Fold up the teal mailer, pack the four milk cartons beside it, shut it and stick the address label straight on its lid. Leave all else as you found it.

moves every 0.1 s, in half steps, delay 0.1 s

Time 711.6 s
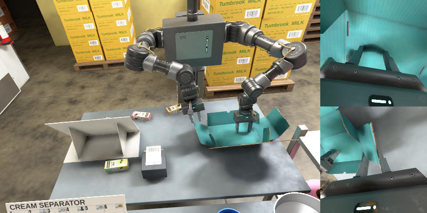C539 R528689451523597499403523495039e457599465 L596724453501598482400500498058e644619472

R574474500491502506500
R569478500493502507500
R546488499494502506500
R524494496
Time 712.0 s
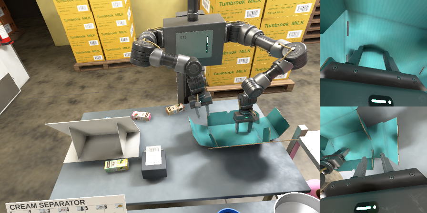C539 R541684451518598493402518495039e472595465 L596724453500598483400500498058e644618472

Re515490503
R505502496
hold
hold
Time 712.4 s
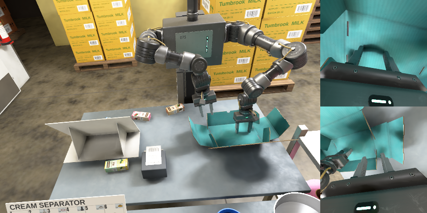C539 R543683451518598492402518495039e473593465 L596724453500598483400500498058e644618472

hold
hold
hold
R500504496
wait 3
R504508493504526500511
R505514492508552503521
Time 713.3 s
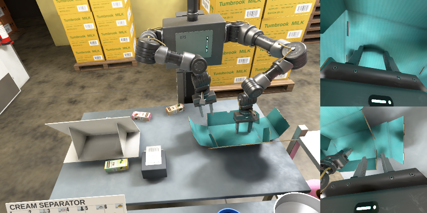C539 R542684451518598492402518497039e474594465 L596724453500598483400500498058e644618472

R507518490509562501500
R508518491509562501518
R507518490509564501500
R505518492509562501510
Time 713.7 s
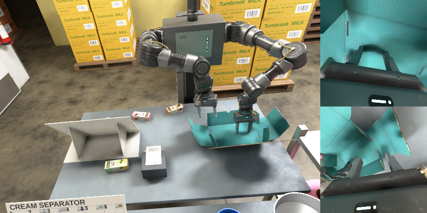C539 R544687450513599491413516547071e478599464 L596724453500598483400500498058e644618472

R507518493509562501500
R508518491509564501510
R507518490509562501500e521508501
R505518492509562501510e524498504
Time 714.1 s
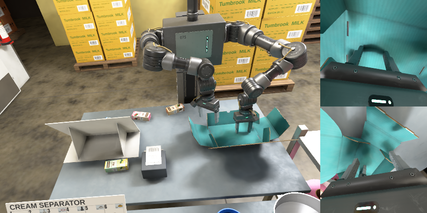C539 R545691449509599493444511582091e482603464 L596724453500598483400500498058e644618472

R507516490509562501500e522506502
R507518493510562499508e521514501
R505526492509558501500e516514501
R505532492507550500500e516516501 L504514498500500500489
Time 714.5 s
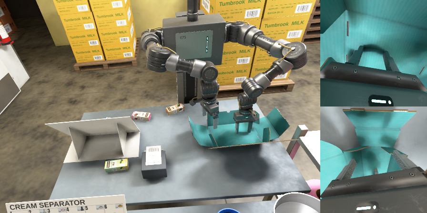C539 R546694448506600495480506598110e486605464 L596724453500598483400500498058e644618472

R504538493504530500500e510522499 L508476503
R502542497502510501491e506522499 L513428506500500500479
R505528503e507516500 L516392508497500505500
R510516511498498499482 L523386512496498509495
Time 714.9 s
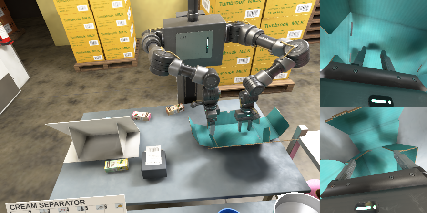C539 R546701446505600496499504600109e489609464 L597714454500598482400499498037e649609475

R511518509 L537396512496496517500
R513520506498498499472 L555414507498496522500e603456591
R512518503500496500500 L578440501499496523500e613484609
R511512505500496500474 L595464497502498523505e606510616
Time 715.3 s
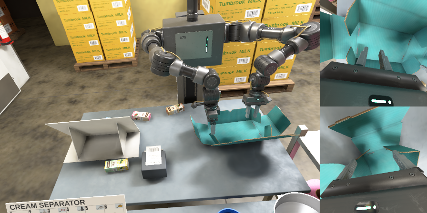C539 R549703448505600496498504600083e490610465 L609692456486597479401484495032e670600493

R508508505 L603482495503500521500e587522612
R507506504502498501491 L607492493501502520504e570524605
R509508504503496499500 L607498493502502518500
R511508502503496499491 L610500493505502518489
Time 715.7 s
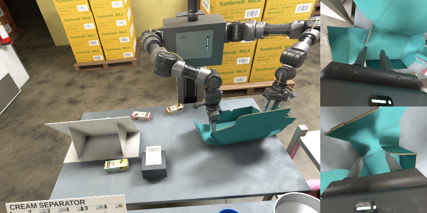C539 R550704449505600496497504600061e492611465 L629689455473594481404471495037e686605515

R508510503503496499500 L609506497507502519500
R505510503504496500490 L600518500507502519489
R502508504 L567540503507504519500
R501506503504498500500 L535556501507504519500
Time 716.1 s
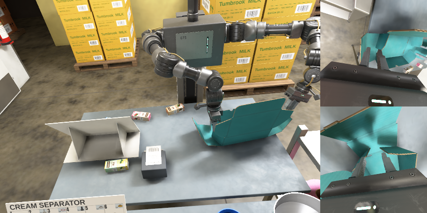C539 R552705449505600498495502600042e494612465 L651692454459590486409458495015e689610523

R500506500 L512548500506502513500
R500506500503500499500 L504530500503500507500
L498512499
L498504499500500500500
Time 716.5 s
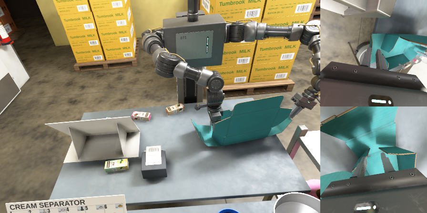C539 R552705450505600500495500600042e494612465 L654700455451586489413450495015e689612520

hold
hold
R501462498500496500500 L491466506499498494512
R501424498500490500500 L480434513498496489518
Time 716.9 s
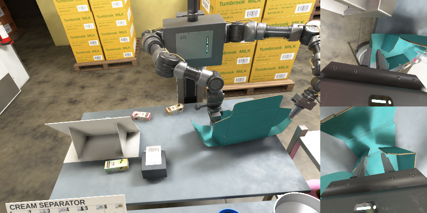C539 R552700449505600500493501600042e494611465 L653696455453588488412452494015e689612522

R497424501497472498500 L454438520497492479500
R496450502492450497500 L428462523495488471523
R494470501491438499500 L411476519495486468500
R496480500491436499500e491464503 L408484514496486469505
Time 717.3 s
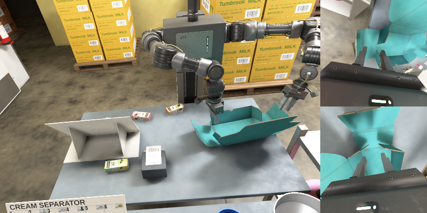C539 R552690450507600497463505593042e491601466 L640688459471594483406469489038e689608523

R497486498492438497500e486468503 L405494510498490470500
R496488500492436497500e484474502 L401504505499494473504
R494490501491436496500e484476502 L398512503502498475500
R496488502491436496500 L402520501504500479505
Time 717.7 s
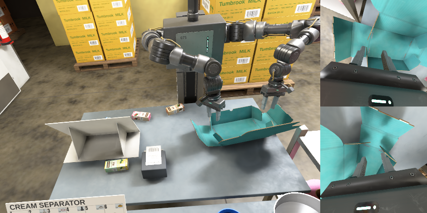C539 R551687450511599494422512561042e488594467 L617689461494598481402491484052e676600500

R496490502489438498500 L413538498503500481500
R497490501491438499497 L428558496503498485504
R497490501491436499497 L456582495501500491500
R497490501491436496500 L481598492502500497503e460566462
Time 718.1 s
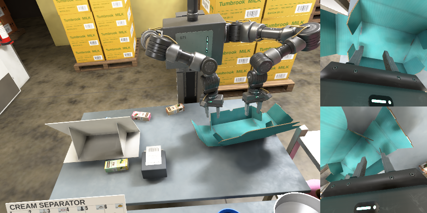C539 R550685450515599493403516518039e486590467 L604703460503598483401501484059e655604479

R499490502491438496500 L495604492e480570480
R499490502491442499500 L497598493499500502500
R498494503496462500500 L498574496
R499498502498486499500 L499546497
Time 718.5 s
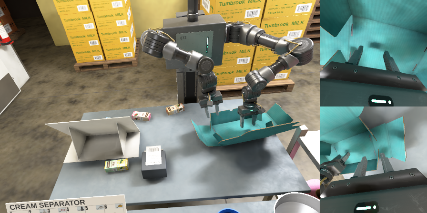C539 R549684450518598494403517485039e483587468 L603720459503599483401500484059e651618476

L501534498
L500530500
L502520501
R497502498 L497522501
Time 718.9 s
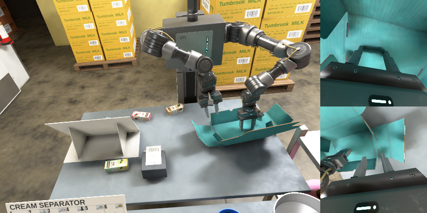C539 R549683451519598494403518484039e483587468 L603723458503598482401500484059e651621476

R481502497502504501500 L479522496503504499500
R461502498502506501500 L456522491503508499500
R448502500500506500500e455488499 L442522486500510500500
R444502497500508500500 L439520487500512500500
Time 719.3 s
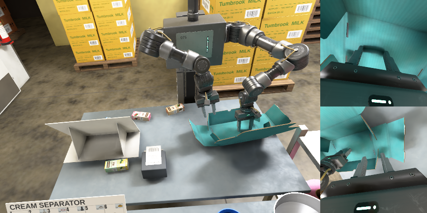C539 R543684451518598494402517487039e476586467 L596724457502598482401500488059e645622473

R446500498500508500500 L441522488503512499500
R449500498500508500500 L444522487503510499500
R449500498500508500500 L442522486500510500500
R449502498502508501500 L442520486500512500500
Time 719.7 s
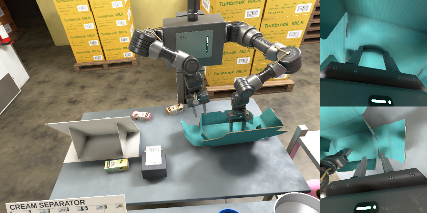C539 R531683452518598492402517493039e466585468 L585724454501598482400500495059e635623468

R447502497503506499500 L442520486500512500500e447512482
R448502500503506499500 L442522486500512500500e444510483
R448502500500508500500 L442520486501512498500
R453502498500508500500 L447520490503510499500
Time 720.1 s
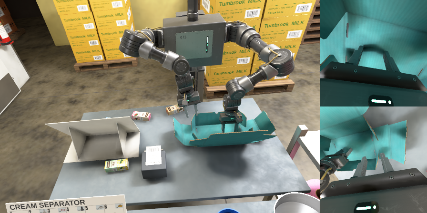C539 R519683452518598491402518499039e455584469 L572723451500598482400500503058e624622465

R471502498 L472522496502500501500
R488502497 L496520502500494500500
L507520504500494500500
hold
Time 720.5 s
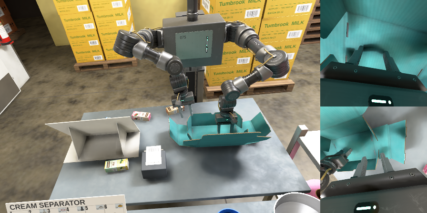C539 R516684452518598491402518500039e451584470 L570723451500598482400500502058e621623464

hold
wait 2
R503500499
hold
hold
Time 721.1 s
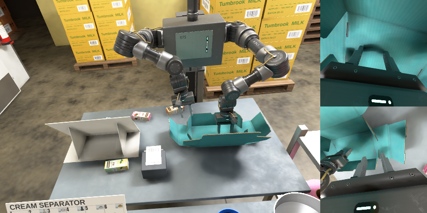C539 R516683453518598491402518500039e452584470 L570723451499598482400500502058e622623464

hold
R500508496504526500511e513500499
R502516494509552501521
R503518495509562501500
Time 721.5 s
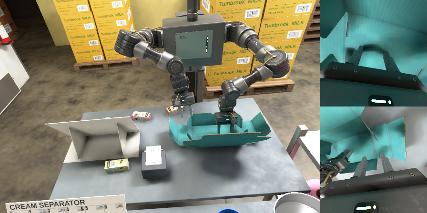C539 R516685452516598491403517519047e453585469 L570723451499598481400500502058e622623464

R503518495509564501524
R503518495509564501500
R503518495509564501510
R503518495509562501500
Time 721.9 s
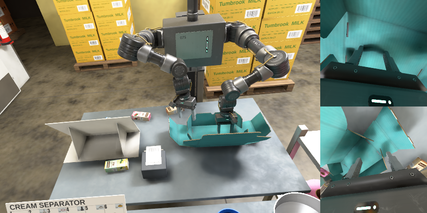C539 R516688452511599491423514562081e456589467 L570723451499598482400500502058e622623464

R503518495510564499509e516516494
R500518496512562500500
R500518496511562502511
R502520497509564501500
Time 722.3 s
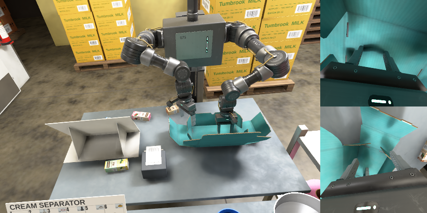C539 R517692451507600494459508591102e459593466 L570723451499598482400500502058e622623464

R503520495509564501508
R503524495509558501500
R502530497507550500500
R501538498504530500500e506528494
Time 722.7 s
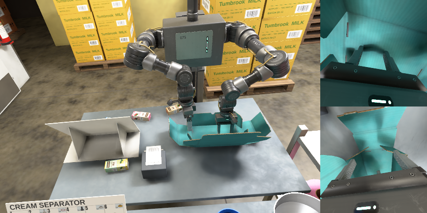C539 R517698451505600498504502600110e460600464 L570723451499598482400500502058e622623464

R502542497503512499491e508526495
R506530499
R508512498500498500483
R513510499500498500500
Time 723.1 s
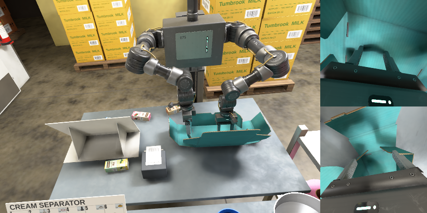C539 R518702451505600498506502600092e462603464 L570723451499598481400500502058e622623464

R513510499500498500492
R514512500
R514512500503496499493
R516514501
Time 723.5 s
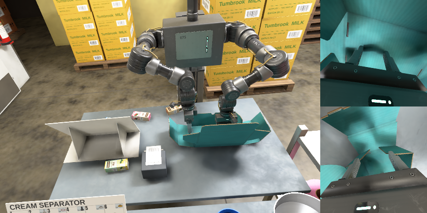C539 R520702451505600497506503600075e464604463 L570723451499598481400500502058e622623464

R516512498503496499493
R517516499
R518514498503496499493
R517518499
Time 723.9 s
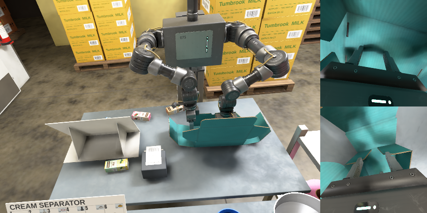C539 R523703451505600497504503600057e467604463 L570723451499598481400500502058e622623464

R513516499503496499493
R507518500504496500500
R504516498506498499500
hold
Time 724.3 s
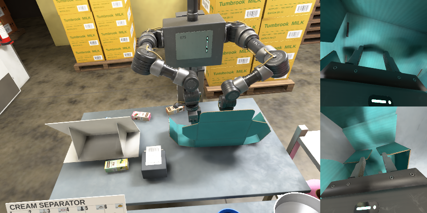C539 R524704452505600499503501600048e468605463 L570723451499598481400500502058e622623464

hold
R500516496502498501500 L512474508503496499489
L518426512503496499478
L520390506501498506500
